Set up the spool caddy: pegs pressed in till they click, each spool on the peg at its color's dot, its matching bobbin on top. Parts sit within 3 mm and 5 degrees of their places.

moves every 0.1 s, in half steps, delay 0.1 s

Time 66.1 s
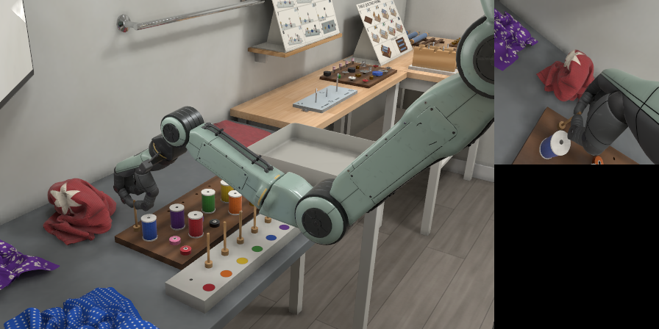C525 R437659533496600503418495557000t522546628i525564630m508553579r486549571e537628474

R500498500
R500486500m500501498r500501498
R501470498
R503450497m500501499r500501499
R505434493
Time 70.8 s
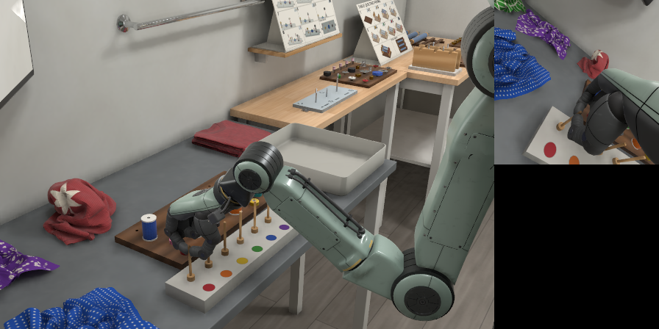C525 R473656481493600505418491557000t522546627i525564630m508554576r486551568e574647446

R502506501t500501500i500499500
R499502502t500499500i499500500
R499500502i499501500
R502498501t500499500i500501500
R502494501t500499500i500501500
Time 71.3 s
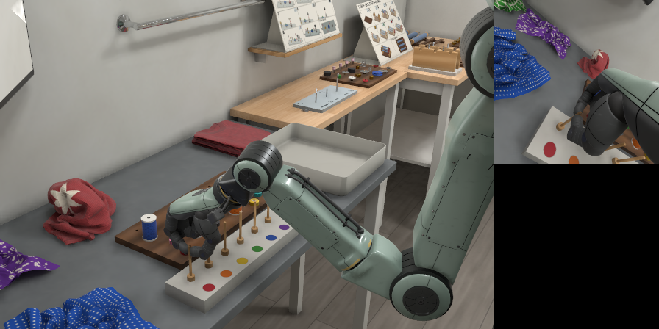C525 R473656481494600505418492557000t522544628i525566631m508554576r486551568e574647446

R500476500499500497500t500495500i499505499m500500501r500500501
R497456503497500497500t500489502i498512499m500499506r500498506
R490442513495500496500t500488501i498514500m500500507r500499506
R483440526494500493500t500488500i498512500m500500507r500499507
R480460529494500493500t500490499i499510500m500500507r500499506
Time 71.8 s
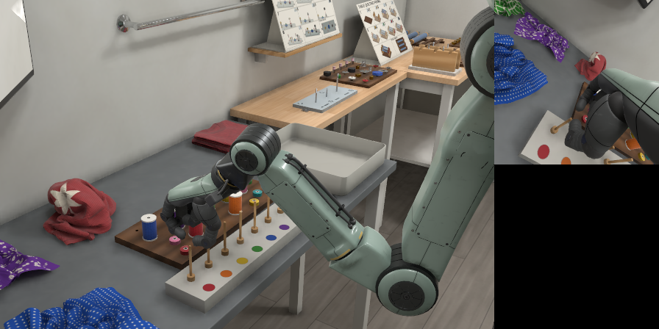C525 R472647482496600503418495557012t522534629i524577630m508553581r486550573e567645449

R483484528496500494500t500492501i499508500m500499506r500499505
R489494517t500496500r500499503
Rt500499500
hold
hold
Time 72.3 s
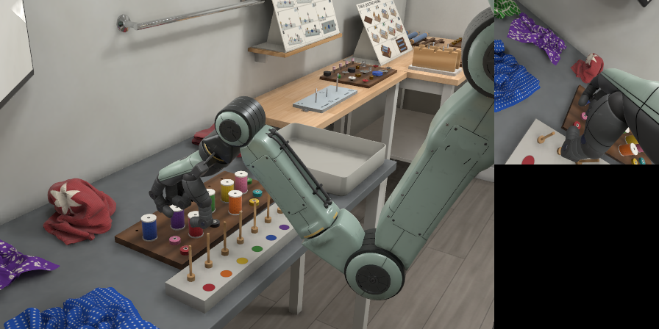C525 R469642488500600500418500557028t522524629i522588630m508552589r486548579e557642454

hold
Rt500498504i500504506m499500505
Rt500489515i501515517m498503525
Rt499475519i504527518m498527549
Rt501468513i505526511m501564551
Rt499476504i507517502m502561531
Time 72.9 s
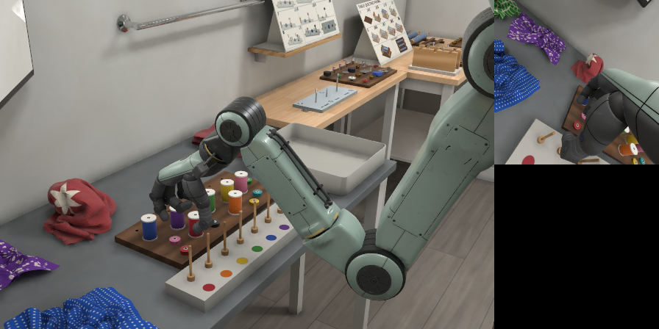C525 R469642488500600500418500557052t522511644i523607648m506557619r486548579e557642453

Rt498489499i505508499m502543509
Rt497497499m501518500
hold
R499502504t499501500i501498500m500498499
R485508522t500505501i501494501m500493500
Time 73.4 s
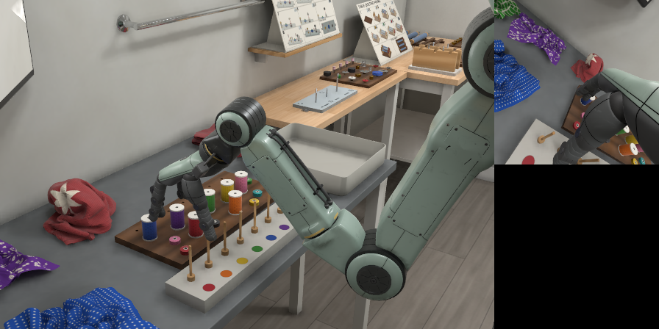C525 R469642488500600500418500557115t519488648i530625649m508625650r486548579e557642454

R472514545t500508501i500492500m500490500
R459518565t500510501i500493499m500489501
R450522577t500510500m500489500
R448524583t500510500i500495499m500489500
R448524583t500510500i500493500m500490500
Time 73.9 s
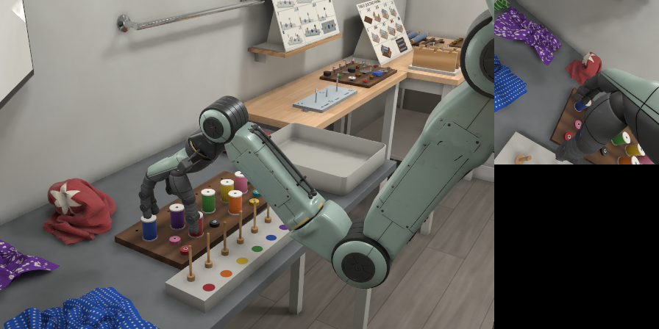C525 R459647503501600500418501557089t520501649i530611650m508608650r486548579e549638462

R449524581t500510500i500491500m500490500
R451524575t500510500i500490500m500489500
R461520560t500509500i500490500m500489500
R476514540t500509500i500490500m500495500
R488508519t500509500i500490500m500496500
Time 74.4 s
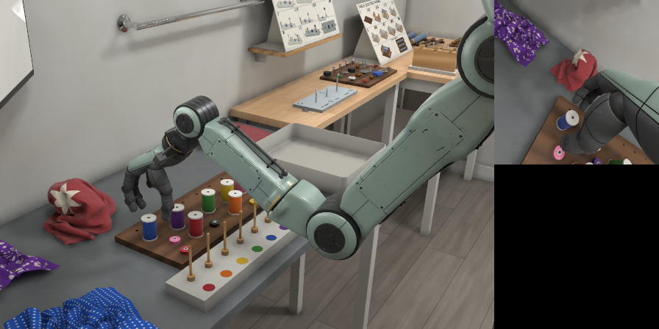C525 R446653523501600499418501557058t520516649i530596650m508591650r486548579e541631471

Rt500508499i500496499m500494499r500500499
Rt500498500i500499500m500499500r500500501
Rt500499500i500499500m499500500r500500501
R500504500t500502500i500496500m500499500
R500522500t500505500i500495500m500495500
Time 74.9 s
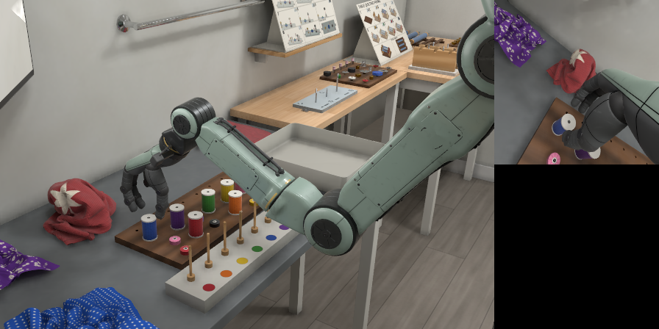C525 R446654524500600500418500557049t519521649i530590650m508588650r486548580e541631471

R500540500t500505500i500495500
R500536500t500505500i500495500m500495500
R500520500t500504500i500495500m500495500
R500508500t500504500i500495500m500495500
Rt500504500i500495500m500495500
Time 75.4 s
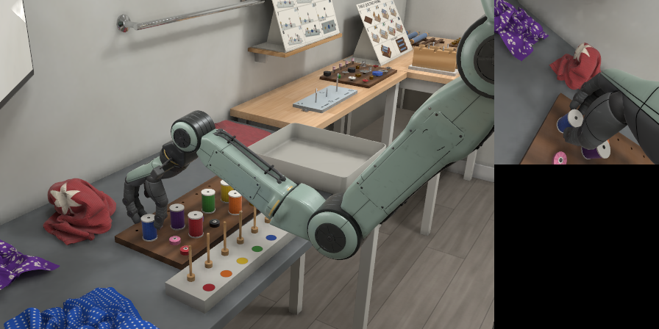C525 R445661524500600500418500557034t520529649i530582650m508581650r486548580e543633470

Rt500505500i500495500m500495500
Rt500502500i500499500m500499500
Rt500508498i500497499m500498499r500500498
Rt501512497i499495498m500496498r500500496
Rt501513497i499494498m500494498
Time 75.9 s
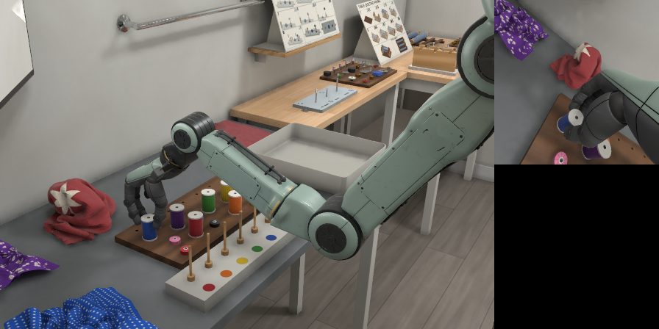C525 R445661524500600500418500557028t520531649i531578650m508578650r486548580e543633470

R502496501t500513497i499492498m500493497r500500496
R504482500r500500497
R513464501r500500497
R539448500t501513497r500501497
R566440502
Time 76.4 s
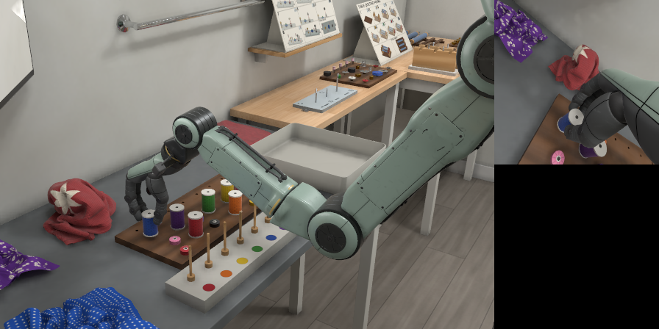C525 R447657524500600500418499557025t520532649i531577650m508577649r487548574e543633470

R585444503m500494498r500501497
R596454502
R602462504r500501497
R604468504
R604470503
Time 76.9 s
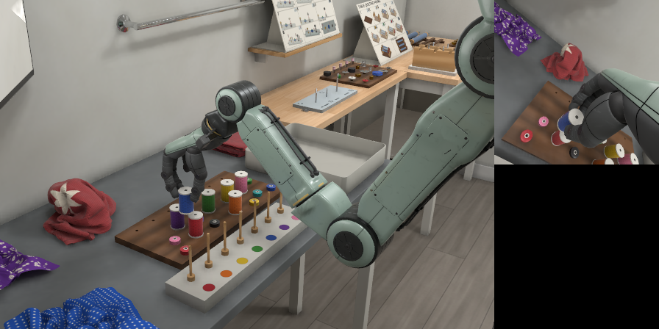C525 R473642525499600501418498557026t520532649i531577650m508577649r486550569e556639469

R603470502r500501499
R602472504
R600478503
R578492503
R551504501
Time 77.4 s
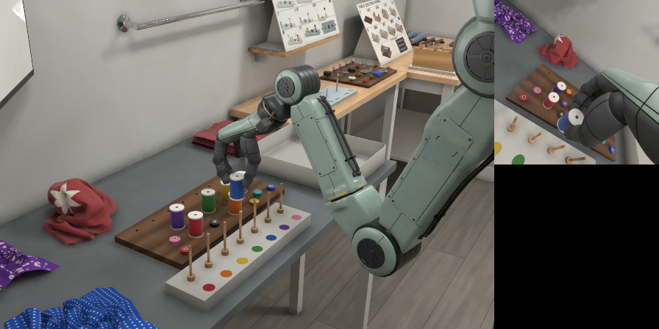C525 R498635525499600501418498557026t520532649i531577650m508577649r486551568e565642469

R526508500
hold
hold
hold
R500502500
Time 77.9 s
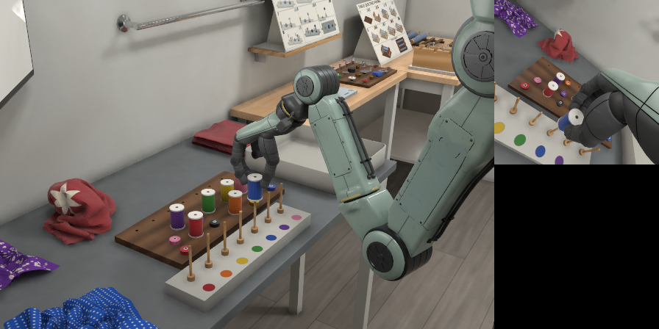C525 R505636525500600500418499557026t520532649i531577650m508577649r486551568e569643468

R501508498
R501510498
R500510500
R502512501
R502514501
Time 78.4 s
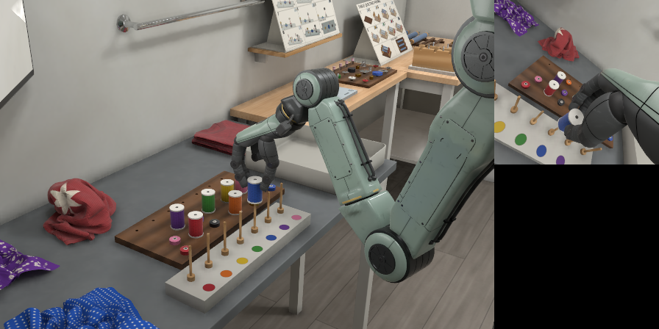C525 R505638525500600500418500557026t520532649i531577650m508577649r486551568e570643466

R500510500
hold
hold
hold
R500522500
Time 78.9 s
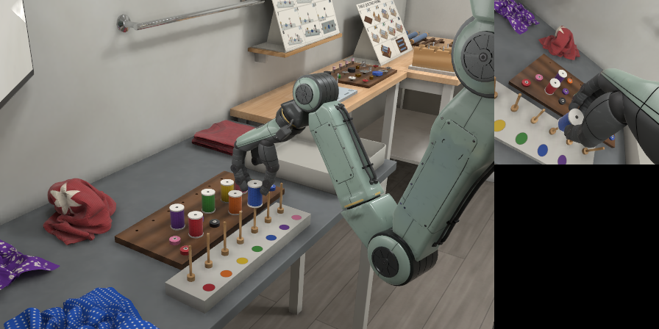C525 R505640525500600500418500557026t520532649i531577650m508577649r486551568e571644465

R500546500
R500558500
R500558500
R502546501
R502528501
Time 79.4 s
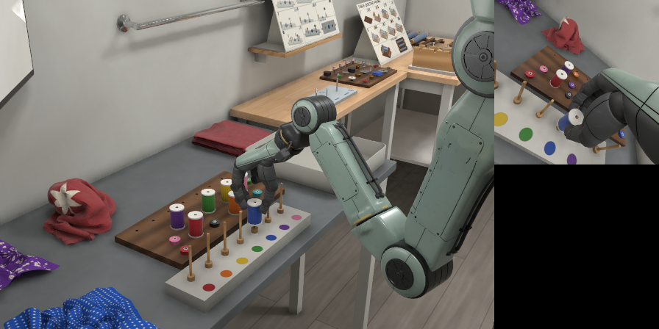C525 R505654525500600500418500557026t520532649i531577650m508577649r486551568e577646458

R500512500
hold
hold
Rt501510498i499495499m499495499
R500500500t500503500i500498500m500498500
R500498500t500499500i500501500m501500500
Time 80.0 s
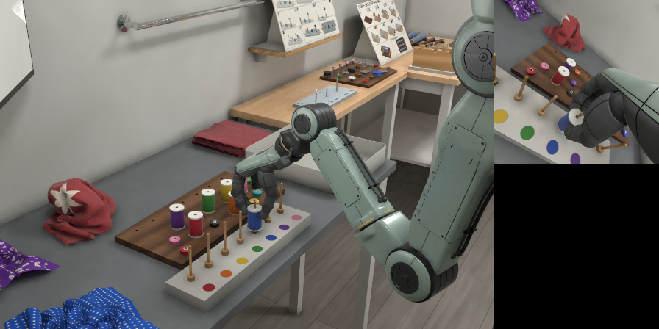C525 R505655526500600500418500557026t520532649i531577650m508577650r486551568e578646457

Rm500501500
R500498500i500501500
R500492500t500500499i500501500m500501500
R497472503t500497500i500503500m500503500
R492452510t500493500i500508500m500509499r500499503
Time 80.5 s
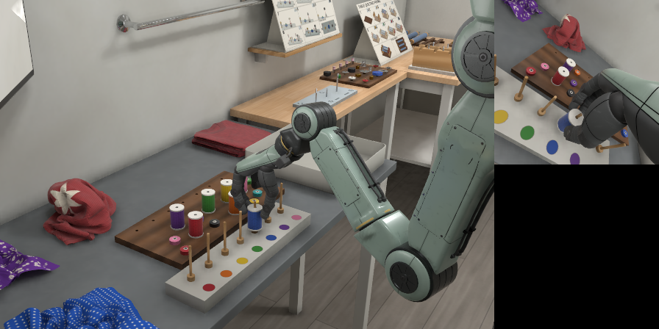C525 R505654526500600500418500557030t520530648i531579650m508579650r486551568e576646459

R476444527t500493500i500508500m500509500r500498507
R458450546t500496500m500506500r500497508
R444472560498500499500t500499500r500499507
R437498567r500500505
R437516567t500501500r500500503
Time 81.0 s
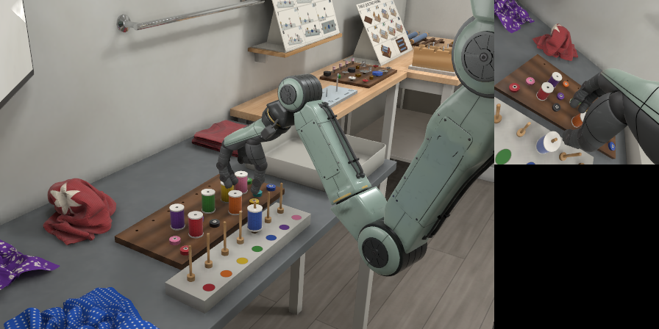C525 R495643537500600499418501557045t520523649i531588650m508588650r486549577e563639474

R439526566
R442532565r500500501
R447536558
R460534542
R475528525
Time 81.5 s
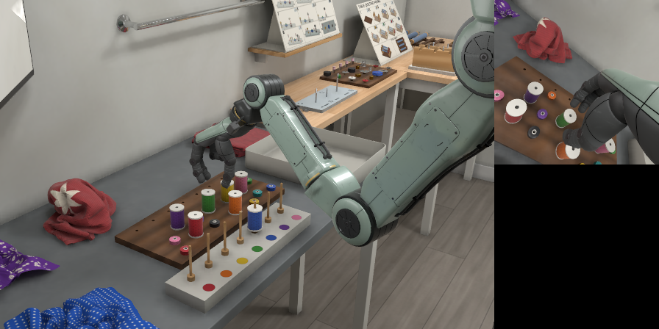C525 R479651554501600499418502557045t520524649i531588650m508588650r486549579e555632484

R490516509
hold
hold
R500502500
R500506500t500502500i500497500m500498500
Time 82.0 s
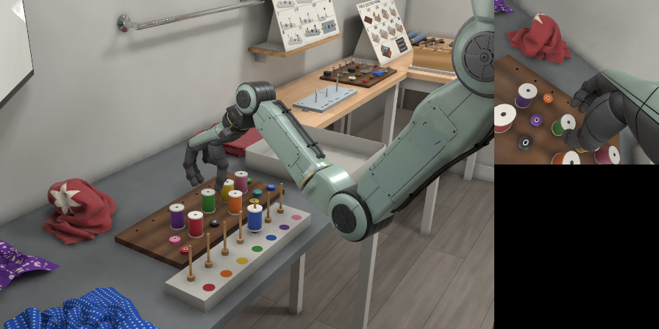C525 R477653556500600500418500557045t520524649i531588650m508588650r486549580e555633484

R500524500t500505500i500494500m500495500
R500542500m500495500
R500536500t500504500i500494500m500495500
R500520500t500504500i500494500m500495500
Ri500494500m500495500
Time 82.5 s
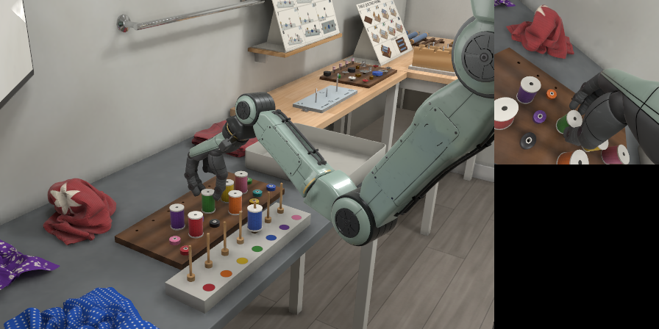C525 R477660556500600500418500557034t520529649i531581650m508583650r486549580e556634482

Rt500504500i500494500m500495500
Rt500499500i500499500m500495500
Rt500502499i499497499m500499499
Rt500508498i499496498m500498498r500500498
Rt501512498i499495499m500498499r500500496
